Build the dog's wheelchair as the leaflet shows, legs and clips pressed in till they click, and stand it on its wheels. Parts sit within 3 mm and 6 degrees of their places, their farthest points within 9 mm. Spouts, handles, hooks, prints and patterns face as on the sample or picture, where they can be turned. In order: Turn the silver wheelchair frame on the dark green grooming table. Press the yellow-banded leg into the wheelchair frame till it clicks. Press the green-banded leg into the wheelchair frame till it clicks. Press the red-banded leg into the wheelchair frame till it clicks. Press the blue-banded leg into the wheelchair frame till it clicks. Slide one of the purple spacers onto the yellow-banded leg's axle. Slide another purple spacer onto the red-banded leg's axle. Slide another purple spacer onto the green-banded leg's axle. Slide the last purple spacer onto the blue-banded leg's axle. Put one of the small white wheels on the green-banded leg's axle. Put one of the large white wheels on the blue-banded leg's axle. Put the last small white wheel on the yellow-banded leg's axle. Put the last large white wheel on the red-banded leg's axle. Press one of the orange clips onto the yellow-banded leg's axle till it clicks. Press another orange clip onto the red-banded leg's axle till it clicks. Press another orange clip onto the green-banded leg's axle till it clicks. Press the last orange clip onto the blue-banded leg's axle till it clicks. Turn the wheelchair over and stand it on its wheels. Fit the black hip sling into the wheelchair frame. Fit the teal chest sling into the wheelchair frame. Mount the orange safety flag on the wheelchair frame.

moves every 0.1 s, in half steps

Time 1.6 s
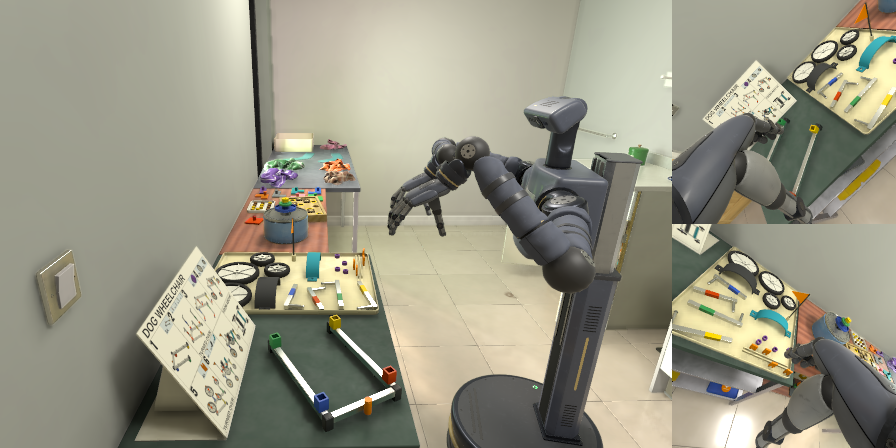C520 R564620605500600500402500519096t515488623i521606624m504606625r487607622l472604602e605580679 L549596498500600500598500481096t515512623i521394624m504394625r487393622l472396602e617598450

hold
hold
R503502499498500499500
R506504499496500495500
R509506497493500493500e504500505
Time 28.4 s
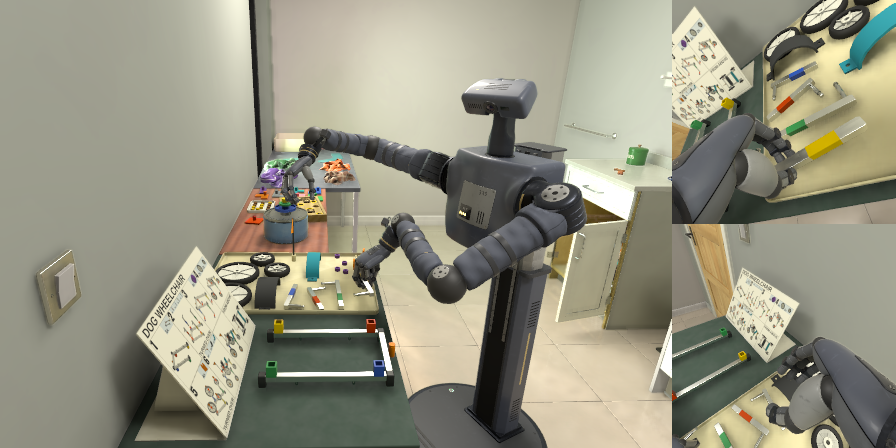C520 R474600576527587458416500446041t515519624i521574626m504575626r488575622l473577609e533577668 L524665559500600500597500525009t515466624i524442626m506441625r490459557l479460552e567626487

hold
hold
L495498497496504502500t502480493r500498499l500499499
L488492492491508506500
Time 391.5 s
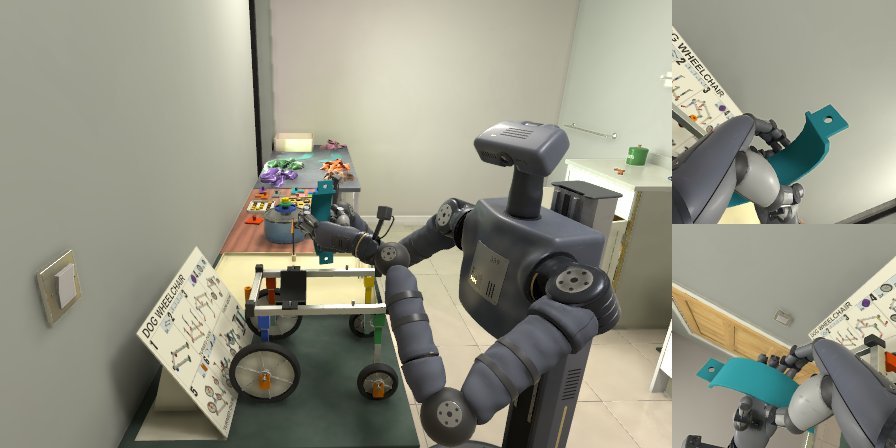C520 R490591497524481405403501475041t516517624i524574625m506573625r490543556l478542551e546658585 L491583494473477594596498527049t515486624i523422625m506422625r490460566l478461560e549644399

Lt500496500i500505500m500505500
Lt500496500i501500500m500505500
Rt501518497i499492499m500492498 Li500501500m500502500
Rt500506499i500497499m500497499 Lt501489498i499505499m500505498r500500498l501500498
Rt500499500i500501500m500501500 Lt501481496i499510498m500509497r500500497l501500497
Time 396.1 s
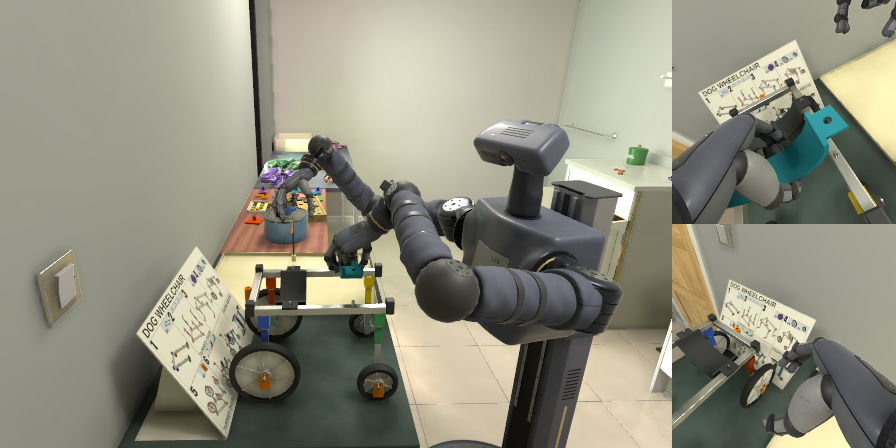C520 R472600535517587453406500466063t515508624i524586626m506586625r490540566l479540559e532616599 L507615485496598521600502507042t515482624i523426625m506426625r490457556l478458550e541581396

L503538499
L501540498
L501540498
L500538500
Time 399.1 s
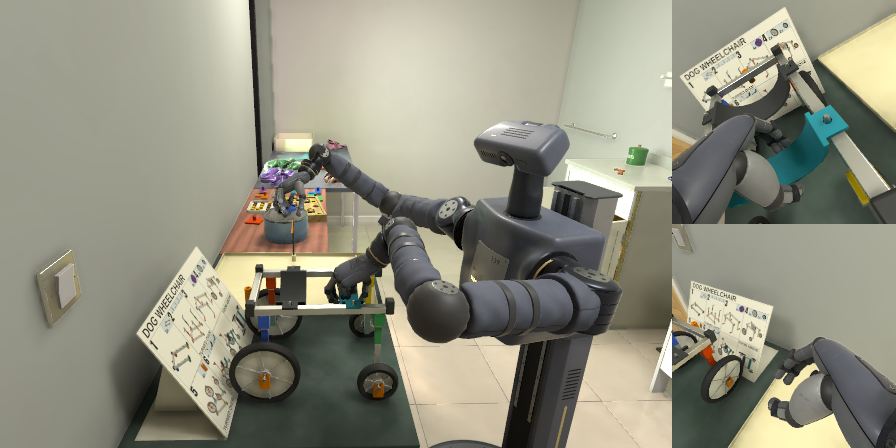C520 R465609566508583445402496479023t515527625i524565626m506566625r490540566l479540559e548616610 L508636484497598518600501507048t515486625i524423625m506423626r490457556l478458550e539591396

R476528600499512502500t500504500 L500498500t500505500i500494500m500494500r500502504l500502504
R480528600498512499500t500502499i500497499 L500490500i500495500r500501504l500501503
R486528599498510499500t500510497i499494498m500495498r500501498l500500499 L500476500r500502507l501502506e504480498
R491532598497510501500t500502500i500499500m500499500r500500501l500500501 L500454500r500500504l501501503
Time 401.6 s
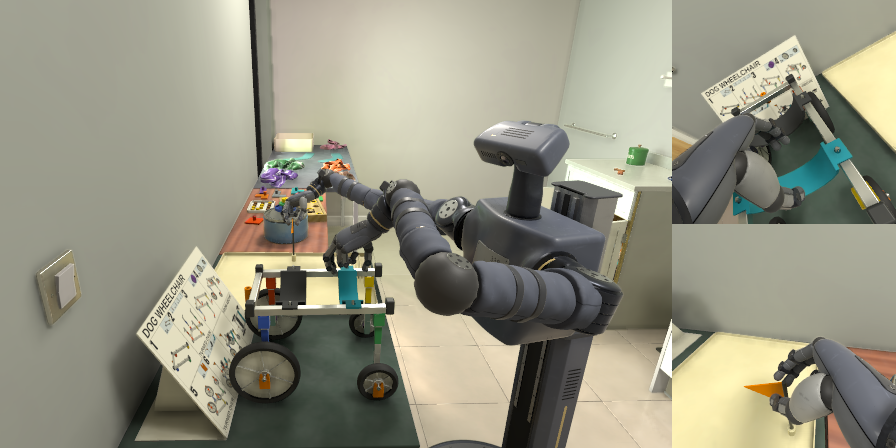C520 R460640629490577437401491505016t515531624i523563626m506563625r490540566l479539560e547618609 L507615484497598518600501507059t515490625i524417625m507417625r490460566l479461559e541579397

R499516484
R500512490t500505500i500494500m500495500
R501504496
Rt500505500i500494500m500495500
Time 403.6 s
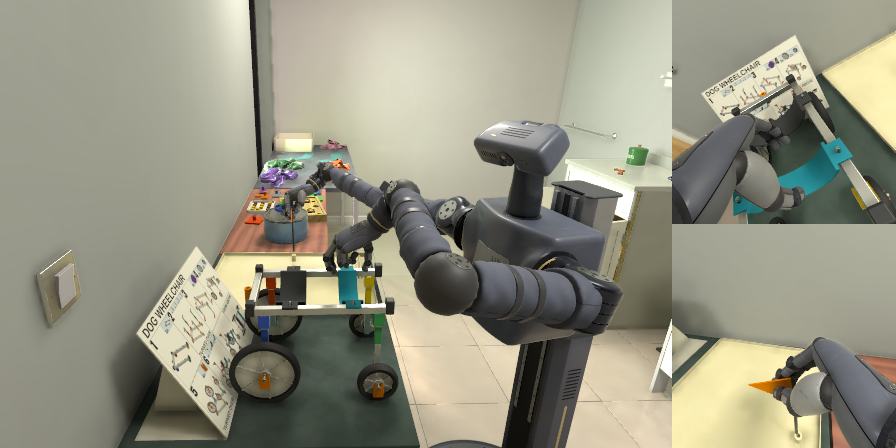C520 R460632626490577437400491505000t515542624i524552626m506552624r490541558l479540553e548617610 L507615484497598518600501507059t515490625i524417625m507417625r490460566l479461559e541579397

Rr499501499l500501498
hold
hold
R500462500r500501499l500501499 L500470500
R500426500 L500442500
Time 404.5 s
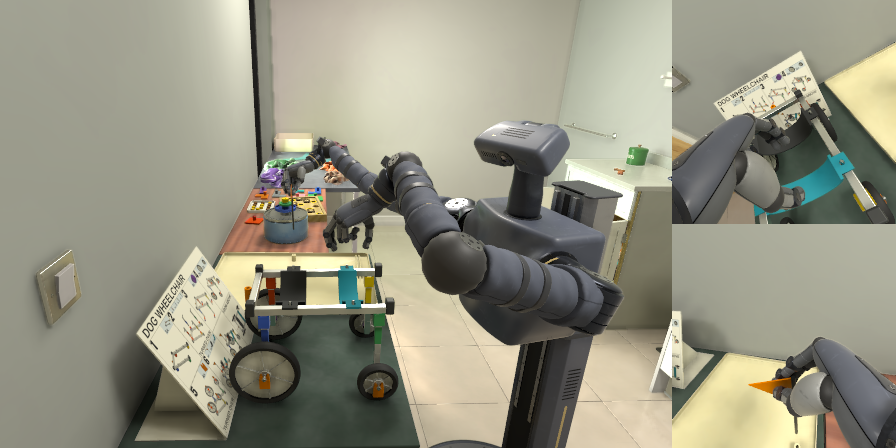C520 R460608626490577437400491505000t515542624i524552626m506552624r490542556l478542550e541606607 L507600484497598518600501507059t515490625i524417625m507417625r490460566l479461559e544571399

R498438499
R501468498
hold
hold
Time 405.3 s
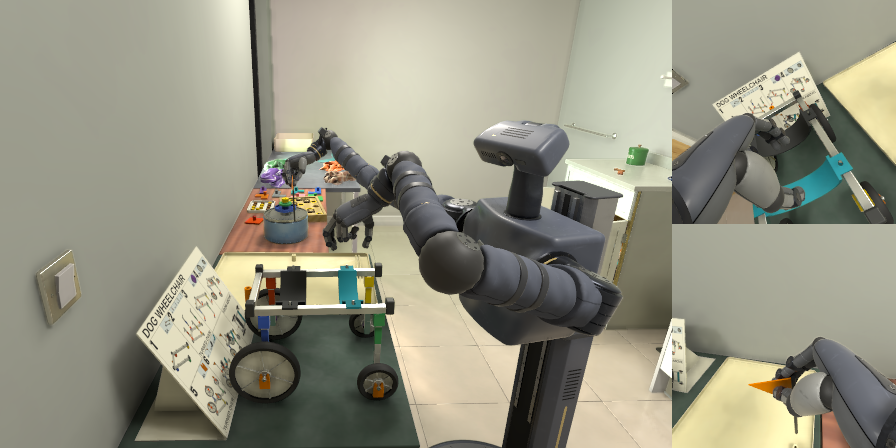C520 R462602628489577437401491507000t515542624i524552626m506552624r490542556l478542550e539599606 L507600486498598518600501505059t515490625i524417625m507417625r490460566l479461559e543571400

B500500473
R502500504 L502500504 B500500465
R502500504500502500500 B500500457
B500500450
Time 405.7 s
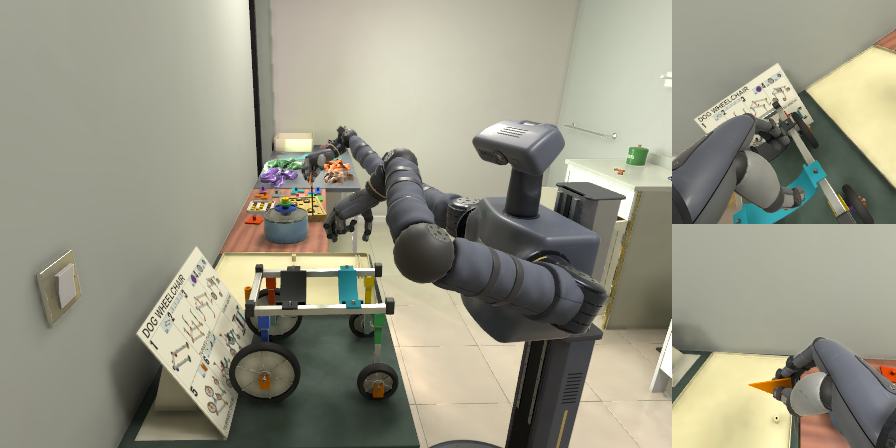C520 R479602646482577439402492519000t515542624i524552626m506552624r490542556l478542550e552599613 L508600499500598518600501493059t515490625i524417625m507417625r490460566l479461559e534571408

L502498501 B500500444
R503498502 B500500438
B500500433
B500500428
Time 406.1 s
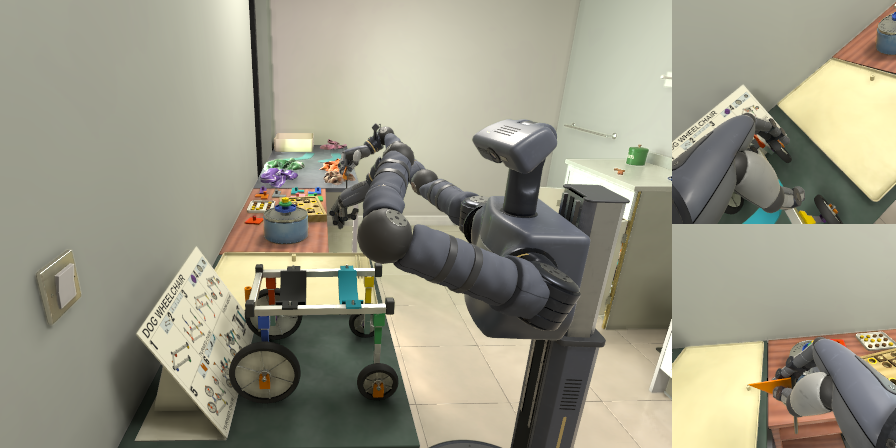C520 R513602670470577444408491538000t515542624i524552626m506552624r490542556l478542550e577599623 L512600520503598517597501474059t515490625i524417625m507417625r490460566l479461559e521571425

L500500500 B500500425
L500500500 B500500422
B499500420
B499500420
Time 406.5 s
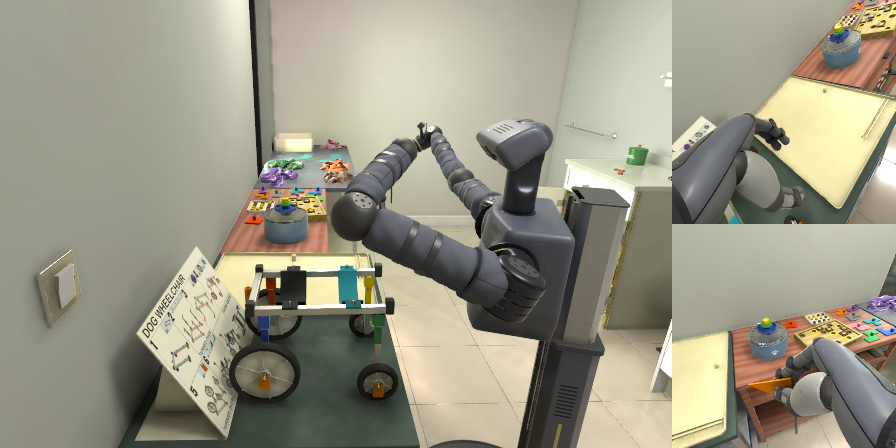C520 R561602689457577453420491559000t515542624i524552626m506552624r490542556l478542550e611599629 L523600545507598516587501451059t515490625i524417625m507417625r490460566l479461559e509571450

B500500420
B500500421
B500500424
B500500428
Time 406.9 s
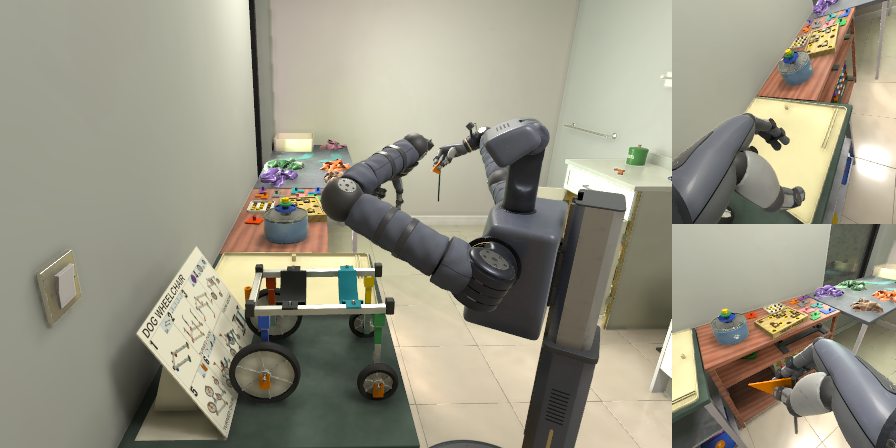C520 R611602697447577464436491576000t515542624i524552626m506552624r490542556l478542550e645599626 L540600565511598514573501432059t515490625i524417625m507417625r490460566l479461559e503571477

B500500432
B500500437
B500500443
B500500450
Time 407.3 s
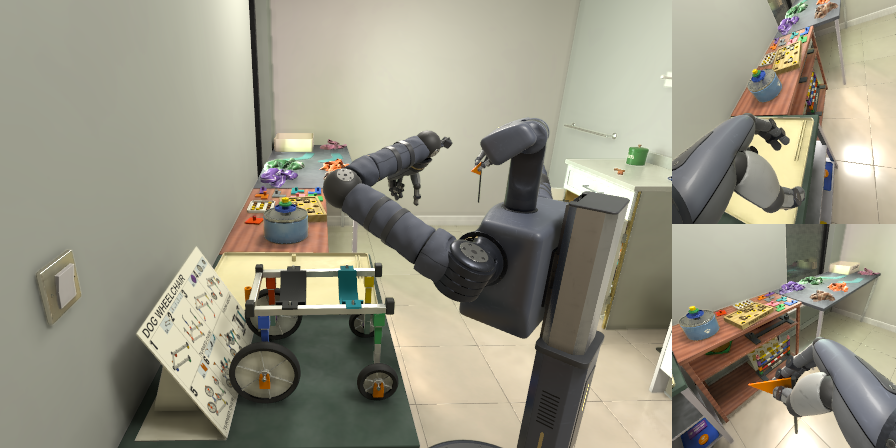C520 R650602694441577475452491587000t515542624i524552626m506552624r490542556l478542550e672599617 L556600578513598512559501419059t515490625i524417625m507417625r490460566l479461559e503571500

B499500457
R497500498 B499500465
R497498498 B500500473
R497498501 L497500498 B500500481
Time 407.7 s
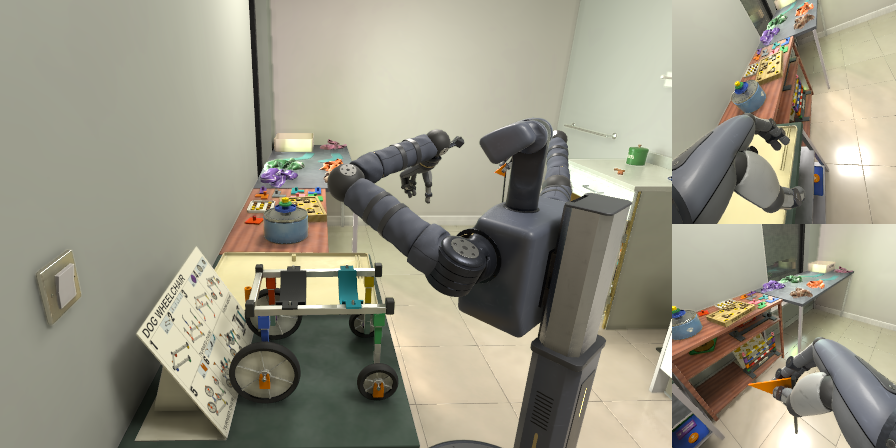C520 R671602690439577481461491592000t515542624i524552626m506552624r490542556l478542550e686600610 L566599584514598510551502414059t515490625i524417625m507417625r490460566l479461559e505571513

R494500501 B500500490
B496500498
B485500501
L501498496 B470500501
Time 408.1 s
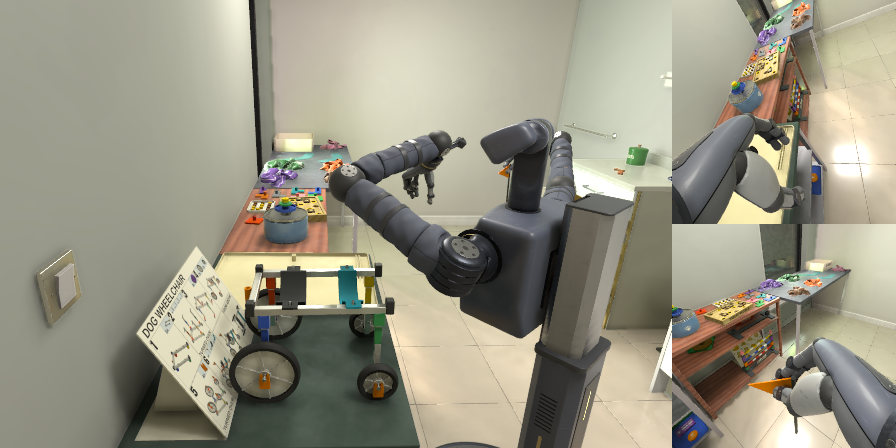C520 R674603687439577481461492592000t515542624i524552626m506552624r490542556l478542550e690600607 L568600582515598510550501413059t515490625i524417625m507417625r490460566l479461559e507571512

R506494492m498480488r500501500 B457500500
B449500499
B446500499
B449500499
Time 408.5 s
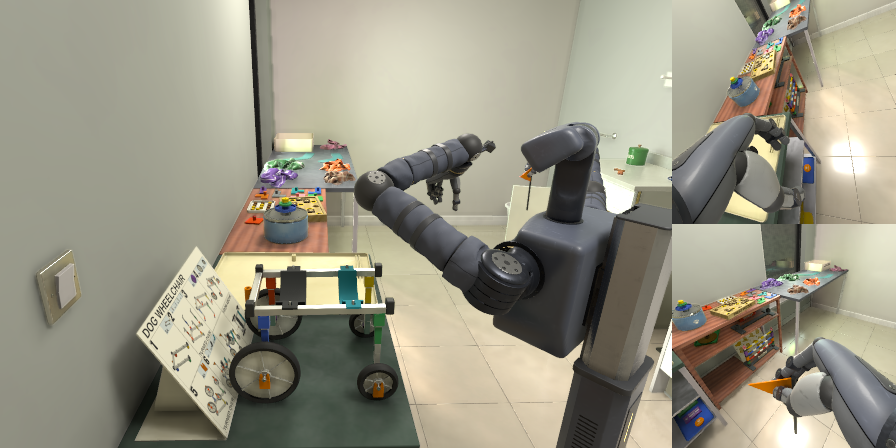C520 R690602669439577482461491592000t515542624i524552626m506552625r490543556l478542550e704600591 L584599563515598510550502413059t515490625i524417625m507417625r490460566l479461559e521571496

B458500500
B470500500
B485500500
B497500503
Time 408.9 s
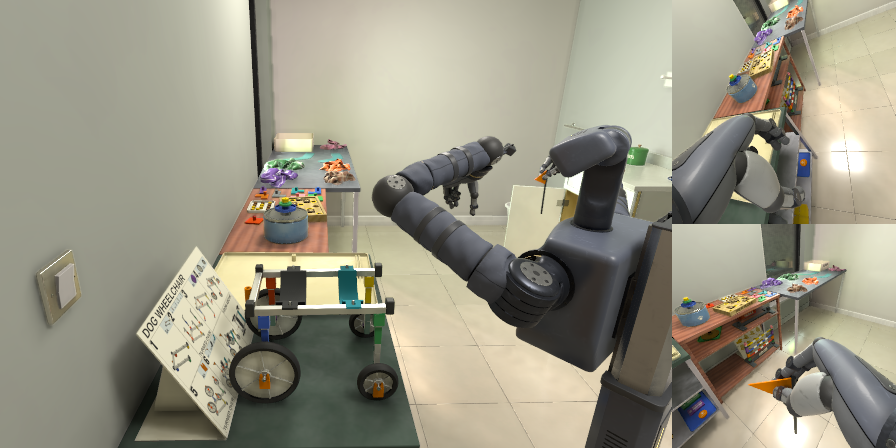C520 R698601660439577482462491592000t515542624i524552626m506552625r490543556l478542550e713600580 L592599554514598510550502413059t515490625i524417625m507417625r490460566l479461559e530571485

B501500510
B501500521
R498498496500498500500 B500500530
B500500538
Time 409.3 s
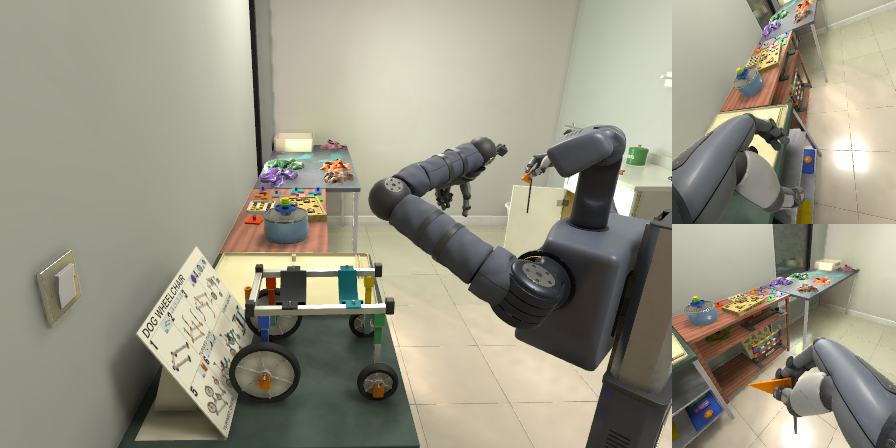C520 R683602664440577477455491589000t515542624i524552626m506552625r490543556l478542550e706599585 L584600552514598511556501417059t515490625i524417625m507417625r490460566l479461559e529571480

R497496498 L498498496 B500500545
B500500552
B500500558
R498500499 B500500564
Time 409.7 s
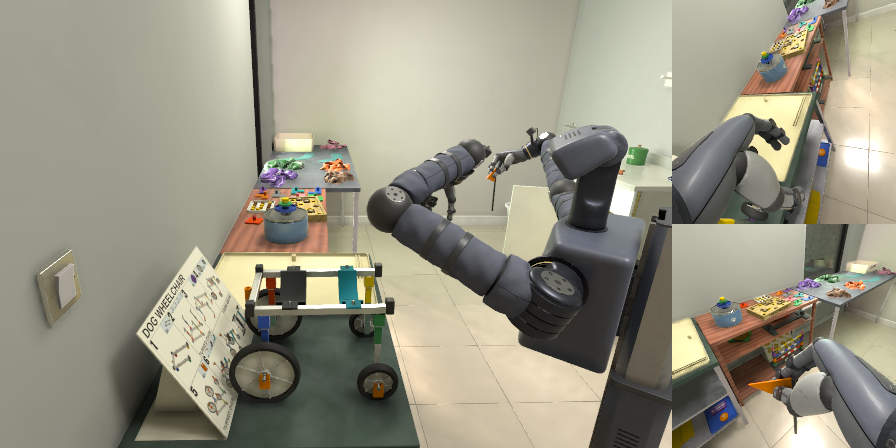C520 R648602668445577467441491580000t515542624i524552626m506552625r490543556l478542550e685599593 L569600541512598513569501427059t515490625i524417625m507417625r490460566l479461559e527571462

R498498496 L498500496 B500500569
R497498498 L498500496 B500500573
Rt507542473i493474485 B500500576
B500500578
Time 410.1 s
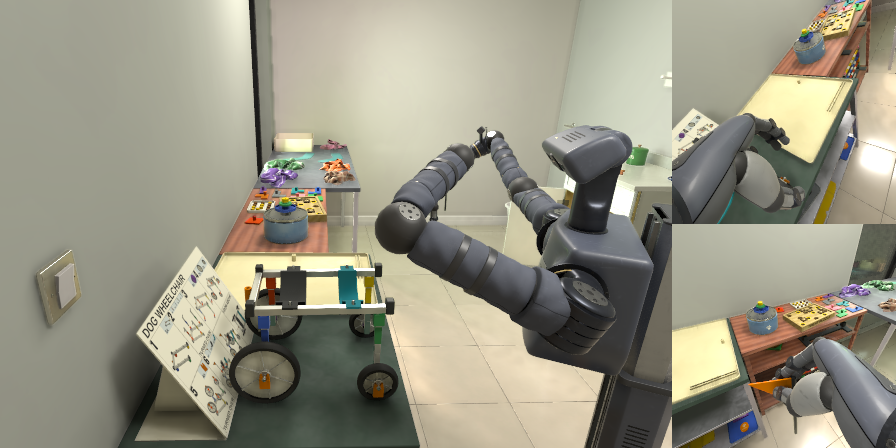C520 R599602664454577456424491564000t515542624i524552626m506552625r490543556l478542550e654599600 L552600522509598516584501445059t515490625i524417625m507417625r490460566l479461559e529571436

B500500580
B500500580
B500500579
B500500577
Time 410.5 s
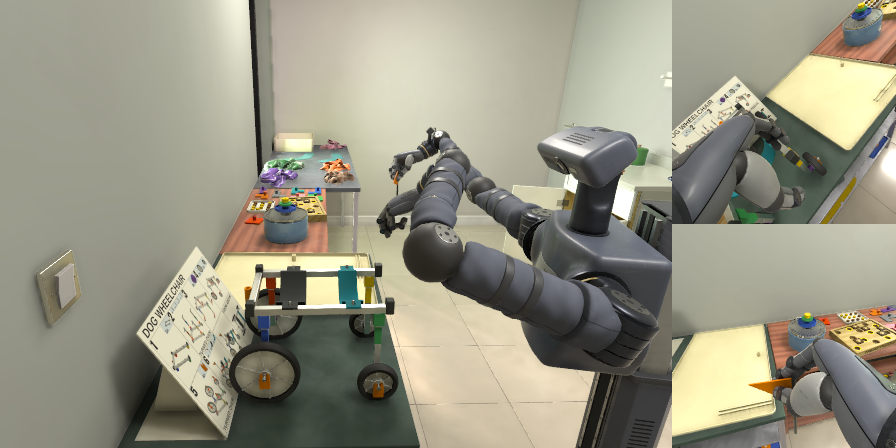C520 R550602647466577446410491544000t515542624i524552626m506552625r490543556l478542550e619599598 L539600498505598517594501467059t515490625i524417625m507417625r490460566l479461559e538571409

B500500574
B500500570
B500500565
B500500559
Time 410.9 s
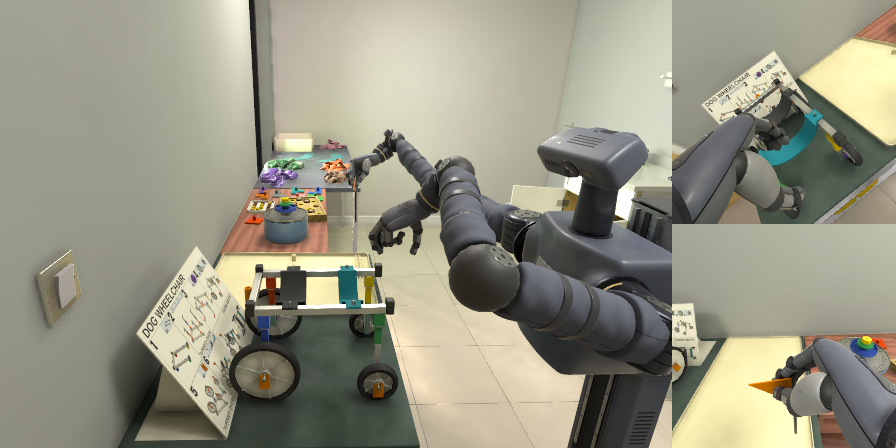C520 R512602624479577440403491524000t515542624i524552626m506552625r490543556l478542550e589599590 L533600476501598518599501488059t515490625i524417625m507417625r490460566l479461559e551571387

B500500553
R503500502 B500500546
L502500501 B500500538
B501500529
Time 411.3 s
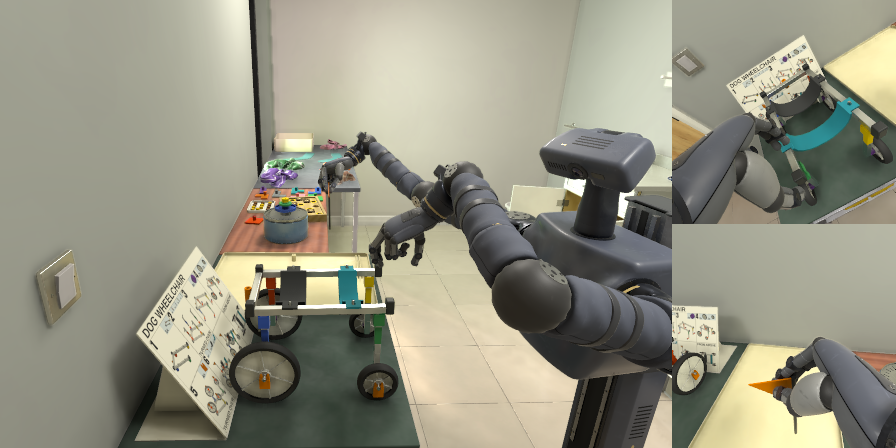C520 R492602605487577437401491510000t515542624i524552626m506552625r490543556l478542550e571599581 L532600461498598518600501501059t515490625i524417625m507417625r490460566l479461559e563571375

L501500503 B501500521
R502500501 B500500513
R502500504 L501500503
R505498503
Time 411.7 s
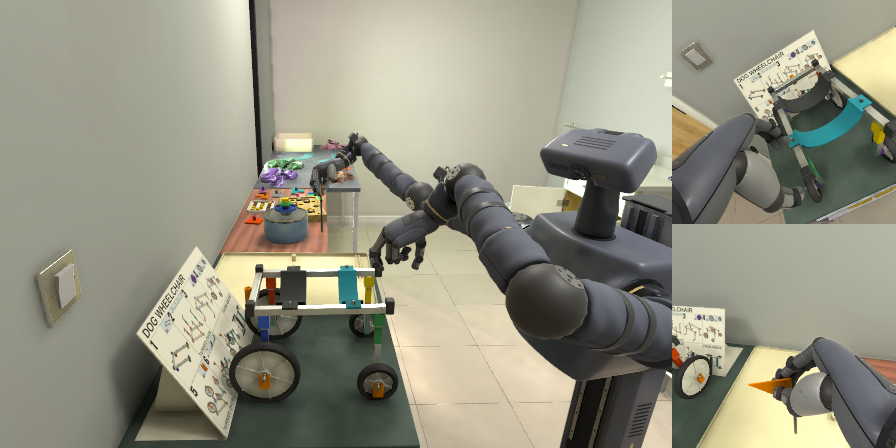C520 R487602601489577437401491507000t515542624i524552626m506552625r490543556l478542550e565599578 L532600458498598518600501505059t515490625i524417625m507417625r490460566l479461559e566571372

L502498501
R500500500
hold
hold
hold
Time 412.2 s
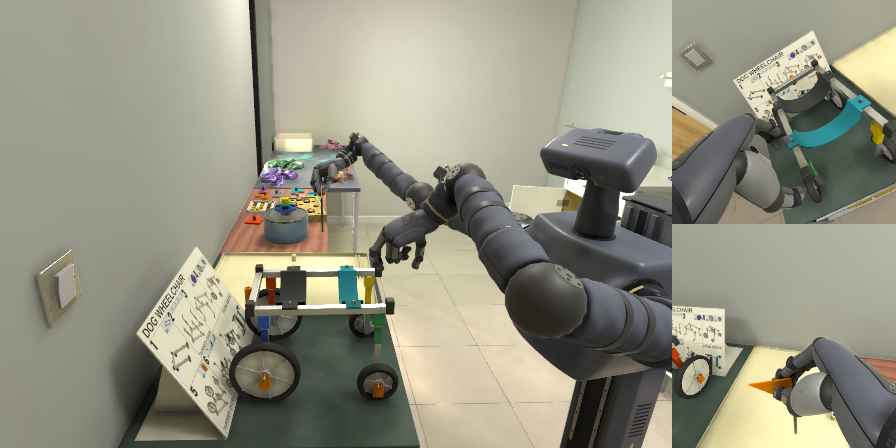C520 R487602601489577437401491507000t515542624i524552626m506552625r490543556l478542550e565599578 L532600458498598518600501504059t515490625i524417625m507417625r490460566l479461559e566571372

R503486495498500506500 L502500479502500501500
R507470490498502513500 L503500453504498501500
R512444482498504521500 L503500425507498500500
R518422474495502528500 L504500406507498500500
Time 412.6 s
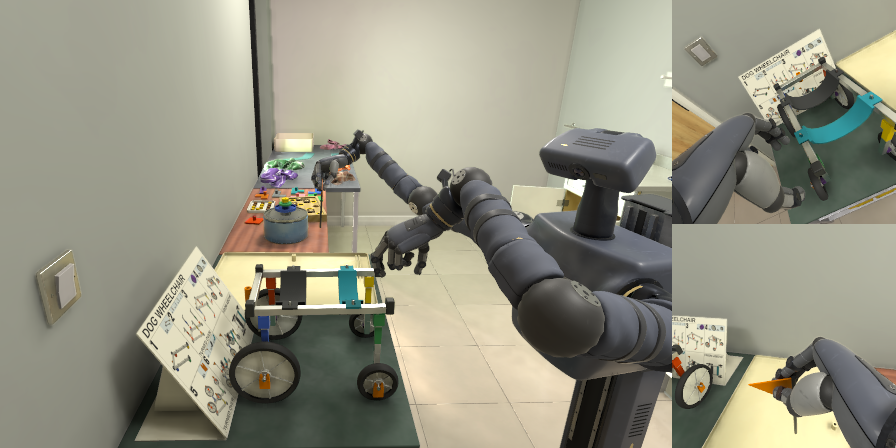C520 R488595599481575436402482509000t515542624i524552626m506552625r490543556l478542550e570604581 L532600449497598521600502505059t515490625i524417625m507417625r490460566l479461559e569575363

R522412464490500532500 L506500400510498500500
R524414458487498530500 L506500400510498500500
R527430450481490521500 L503502400507498500500e563532415
R526448445478482511500 L503500400507498500500
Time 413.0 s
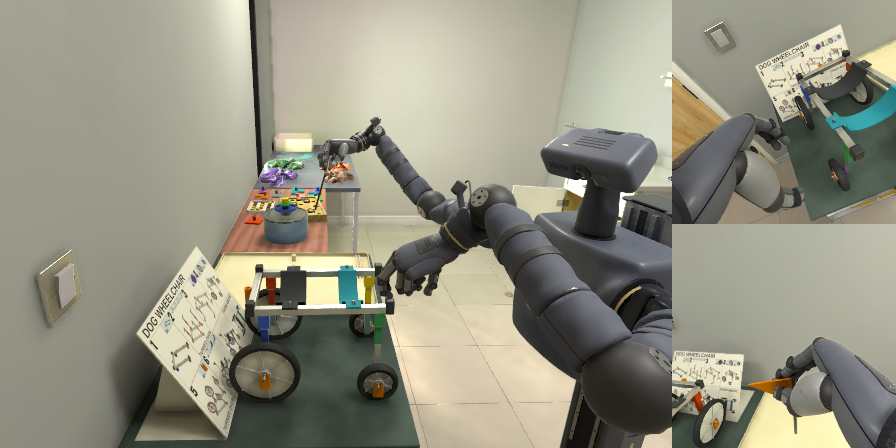C520 R493577589468563429407463509000t515542624i524552626m506552625r490543556l478542550e576608584 L533600427496596527600502507059t515490625i524417625m507417625r490460566l479461559e581583343

R523472445480476501500 L504500401508498498500
R519494450486470493500 L503502400510496500500
R516504455490466493500 L502502402509496501500
R513506456493466495500 L504500401507498500500
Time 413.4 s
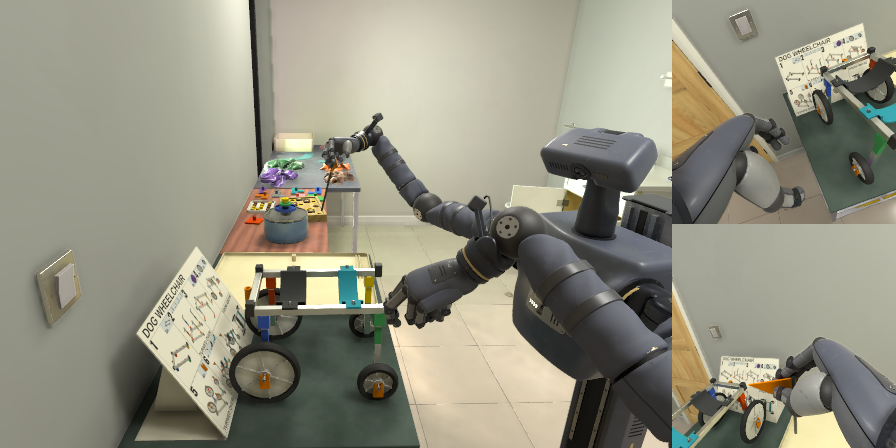C520 R498573578486554417406465493000t515542624i524552626m506552625r490543556l478542550e572609582 L534600405495594534600501510059t515490625i524417625m507417625r490460566l479461559e598591328

R509504451494466498500 L504500401507498500500
R503496442494470505500 L504500401509498501500e579522466
R489486427493486510500 L503502400510498500500e577516473
R476480418493506510500e496542492 L503500400510498500500
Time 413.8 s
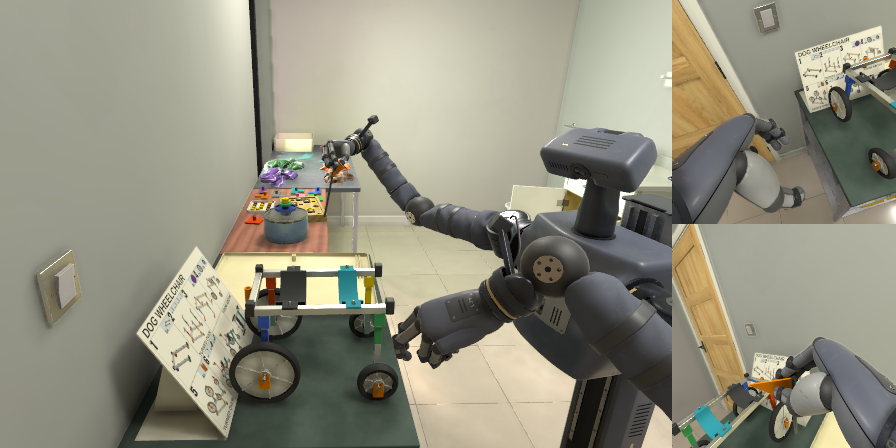C520 R499572564501550414411462477000t515542624i524552626m506552625r490543556l478542550e566612578 L535600383495591540599501511059t515490625i524417625m507417625r490460566l479461559e615597320

R468482423494520505500e508542498 L504500401507496500500
R466486429494530501500 L504500401507496500500
R466490436497534498500 L503502403509498501500
R465494437498536496500 L504502406509498501500
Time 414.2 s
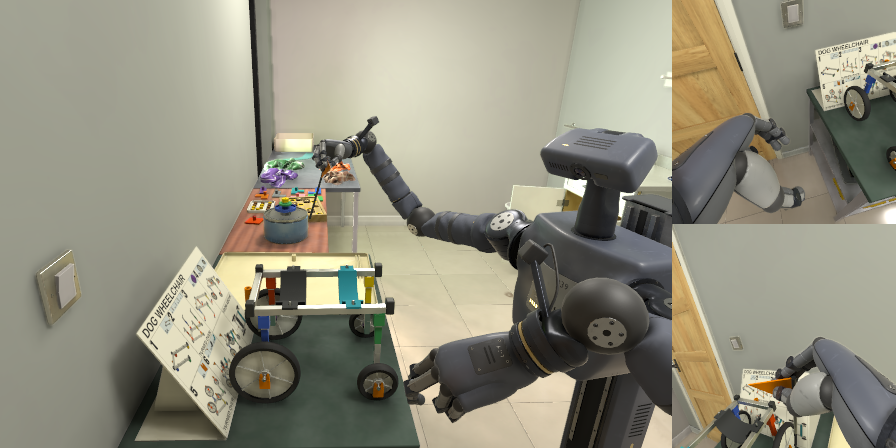C520 R491569548483548414408460496000t515542624i524552626m506552625r490543556l478542550e568620578 L536600361494588546599500513059t515490625i524417625m507417625r490460566l479461559e628600318

R467496439496536495500 L503500422507498500500
R467496441497536493500 L501500445
R468498444498536492500t506541474i492473485 L501500474
R470500445498536492500 L500500493500498500500
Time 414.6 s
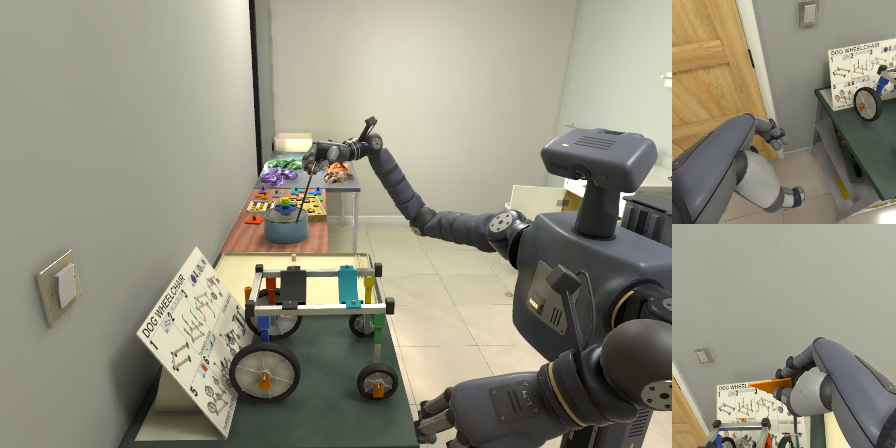C520 R483568535463548421409465522000t515542624i524551626m506552625r490543556l478542550e570619579 L536600349493587549599500514059t515490625i524417625m507417625r490460566l479461559e631601317

R470502448498536492500
R470504448498534492500
R468504447498534492500
R468504447500536490500
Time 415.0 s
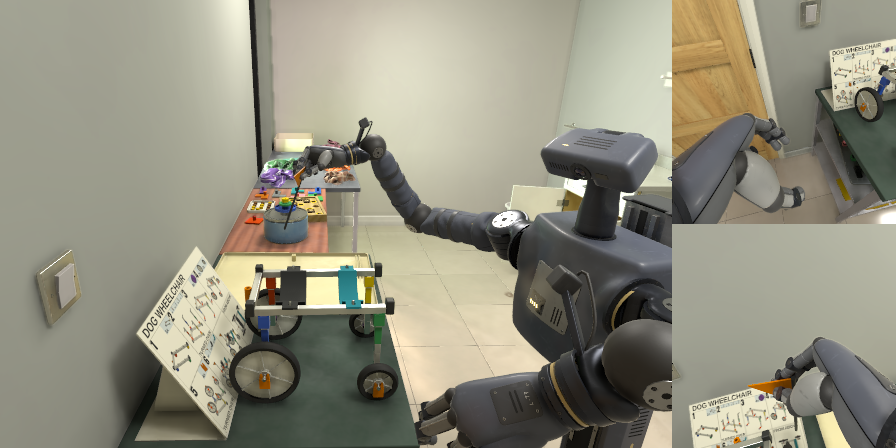C520 R476569523446551433416471545000t515541624i524551626m506552625r490543556l478542550e563616575 L536600349493587549599500515059t515490625i524417625m507417625r490460566l479461559e631601317

R470504448500536490500
R470502448500536490500
R469504450500536490500
R470504448500536490500
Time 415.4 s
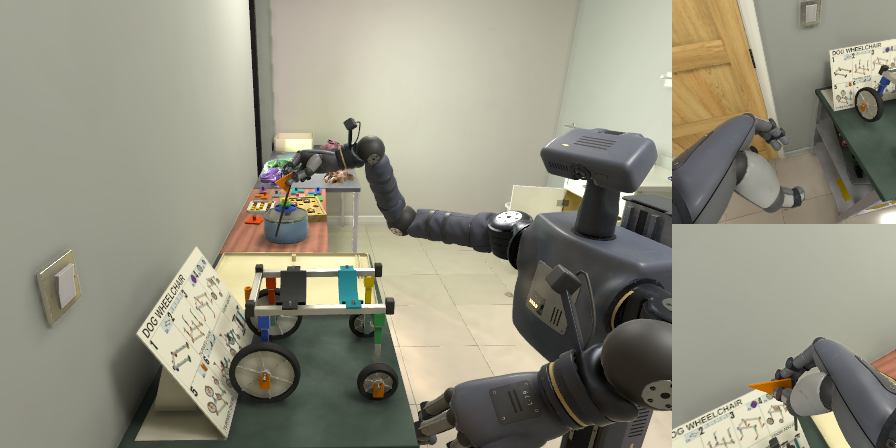C520 R468570512434555449429477567000t515541624i524551626m506552625r490543556l478542550e548613562 L536600349493587549599500515059t515490625i524417625m507417625r490460566l479461559e631601317

R470506448500536490500
R470506448500534490500
R469506450501534488500
R469506450501534488500
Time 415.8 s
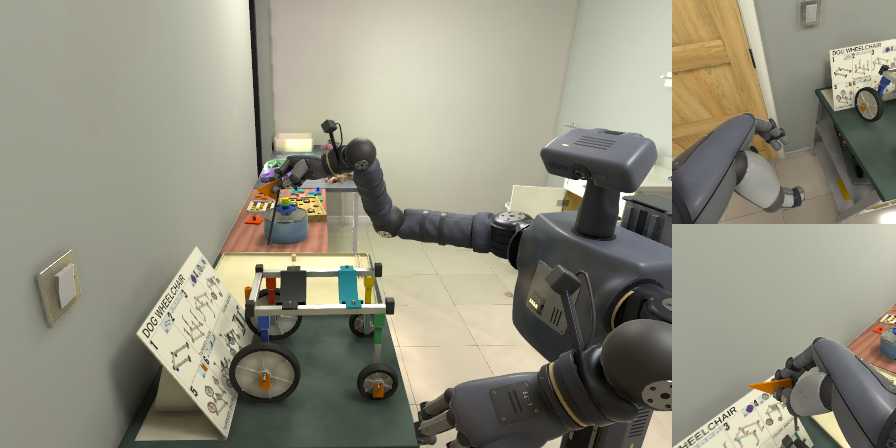C520 R461572501428561467448483584000t515541624i524551626m506552625r490543556l478542550e536607544 L536600349493587549599500515059t515490625i524417625m507417625r490460566l479461559e631601317

R469508450502534489500
R469508450502534489500
R469506450501534488500
R469506450501534488500
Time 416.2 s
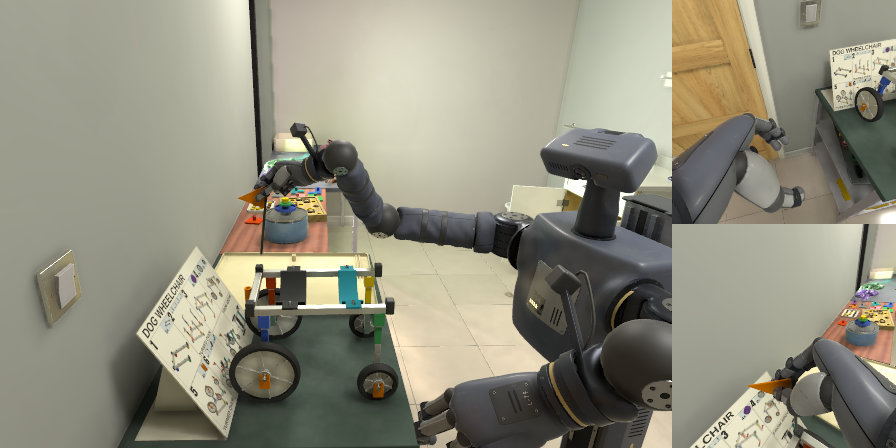C520 R454574491427567487470486594000t515541624i524551626m506552625r490543556l478542550e530599523 L536600349493587549599500515059t515490625i524417625m507417625r490460566l479461559e631601317

R467508449501534488500
R469508450500534490500
R473508458501530491500
R476508464500524493500
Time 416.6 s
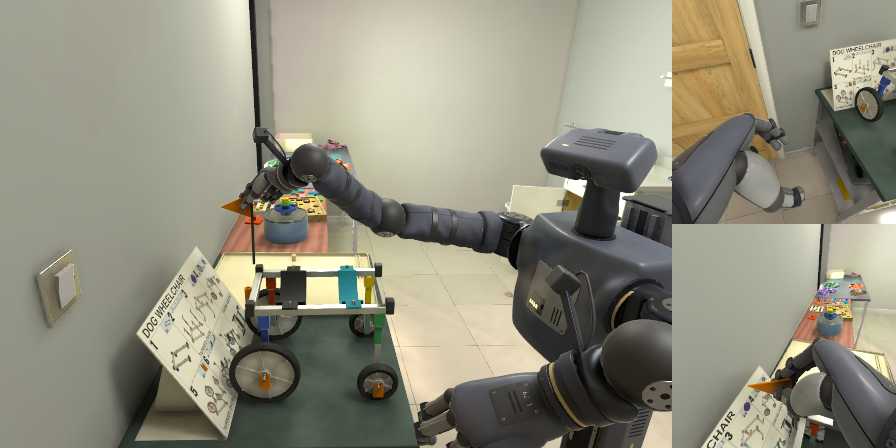C520 R448576481432573506494487599000t515541624i524551626m506552625r490543556l478542550e531588499 L536600348493587549599500515059t515490625i524417625m507417625r490460566l479461559e631601317

R482512473500520493500
R488522482501516496500
R491530489501510498500
R493532495e501500488
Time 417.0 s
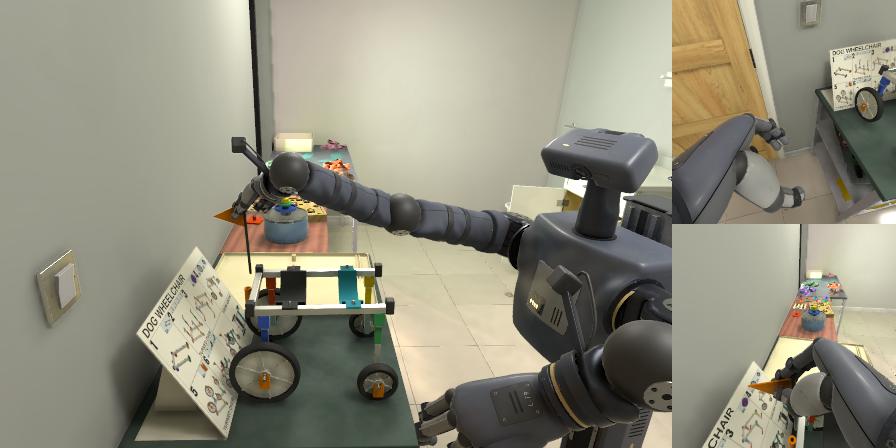C520 R445580476436576514505486599000t515541624i524551626m506552625r490543556l478542550e536582483 L536600348493587549599500515059t515490625i524417625m507417625r490460566l479461559e631601317

R497526501498502499500e494508508
R499514504
hold
hold
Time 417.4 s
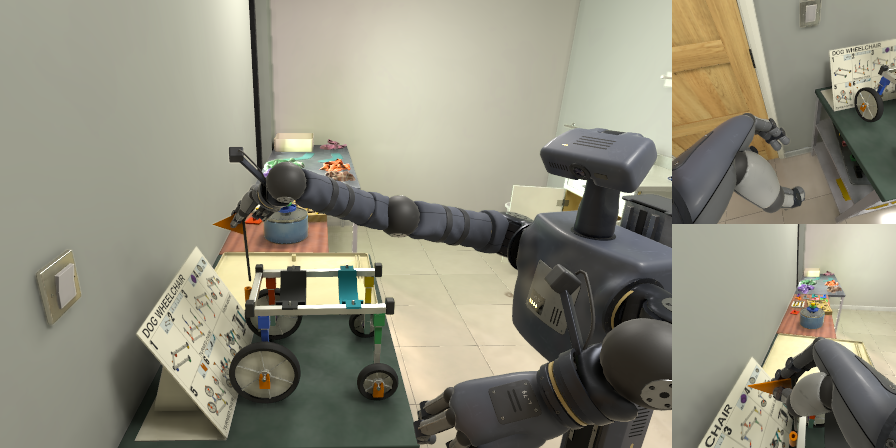C520 R444584476436576514506487599000t515541624i524551626m506552625r490543556l478542550e535583485 L536600349493587549599500515059t515490625i524417625m507417625r490460566l479461559e631601317

Rt507542474i492474484
hold
R501502503
R501504503496502502500
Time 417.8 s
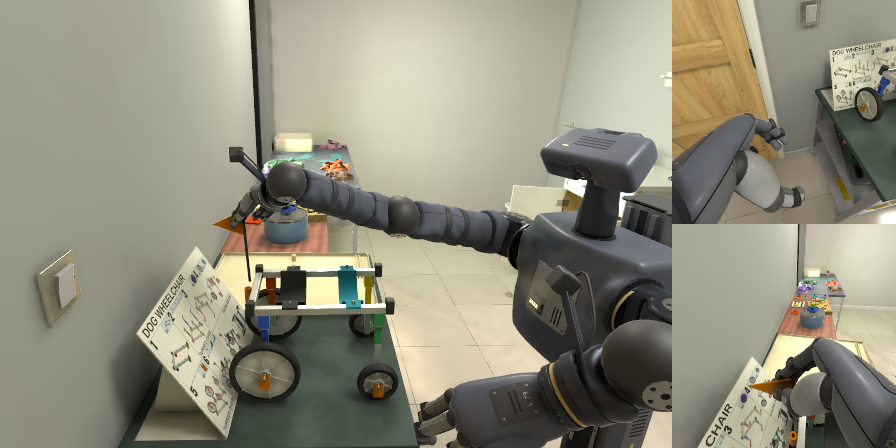C520 R444584476436576514506487599000t515541624i524551625m506552625r490543556l478542550e535583485 L536600349493587549599500515059t515490625i524417625m507417625r490460566l479461559e631601317

R501506503495502504500
R501508503495502504500
R501508503493502503500
R501506503
